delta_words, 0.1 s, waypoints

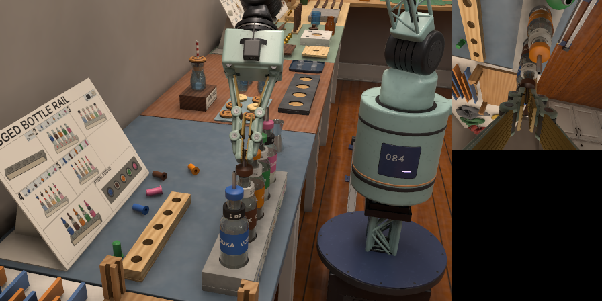R 37 425 863, -10 75 -65, 99 0 -15, 7. Base. Camera 665, 0 44 90, 100 0 0

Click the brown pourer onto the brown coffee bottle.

R down 8 tipaway 0 close 7 B500500500
